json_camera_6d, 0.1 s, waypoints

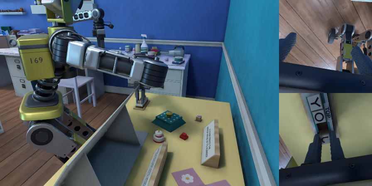R 4 37 977, 1 92 39, 95 12 -30, 17. L -249 -289 1242, 1 92 39, 37 36 -86, 110. Base. Camera 459, -1 -92 -39
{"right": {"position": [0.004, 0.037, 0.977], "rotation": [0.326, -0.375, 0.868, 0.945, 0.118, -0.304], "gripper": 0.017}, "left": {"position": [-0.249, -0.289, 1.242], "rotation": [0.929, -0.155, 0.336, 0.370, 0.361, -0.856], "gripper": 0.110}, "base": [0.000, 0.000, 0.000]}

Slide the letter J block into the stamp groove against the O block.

{"right": {"position": [0.008, 0.033, 0.990], "rotation": [0.326, -0.376, 0.868, 0.945, 0.111, -0.307], "gripper": 0.000}, "left": {"position": [-0.249, -0.289, 1.242], "rotation": [0.929, -0.155, 0.336, 0.370, 0.361, -0.856], "gripper": 0.110}, "base": [0.000, 0.000, 0.000]}
